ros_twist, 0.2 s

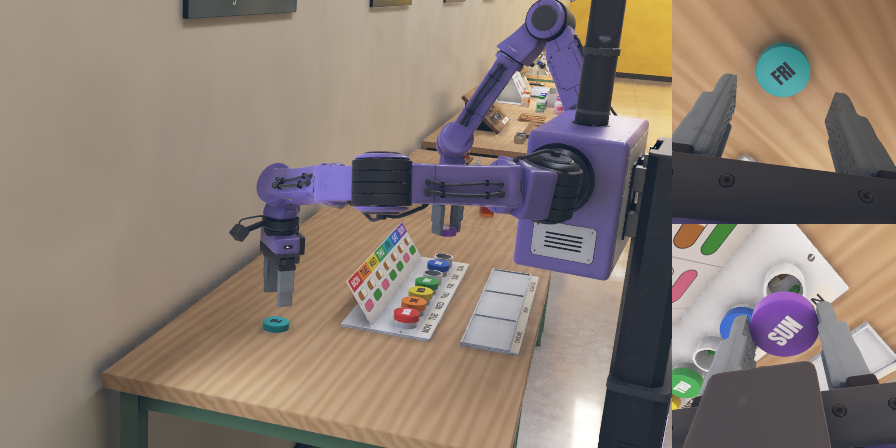R 387 -282 96, 0 0 -100, -44 -90 0, 50. L 550 256 63, -1 -1 -100, 73 -69 0, 70. Base. Camera -181 1675 660, 38 -88 -27, -91 -42 6

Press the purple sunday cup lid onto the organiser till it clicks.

right_twist: {linear: {x: -0.001, y: -0.003, z: -0.041}, angular: {x: 0.00, y: 0.00, z: -0.23}}
right_gripper: {position: 0.037}
left_twist: {linear: {x: -0.004, y: 0.004, z: -0.051}, angular: {x: 0.00, y: 0.00, z: -0.05}}
left_gripper: {position: 0.070}
cmd_vel: {linear: {x: 0.000, y: 0.000}, angular: {z: 0.00}}
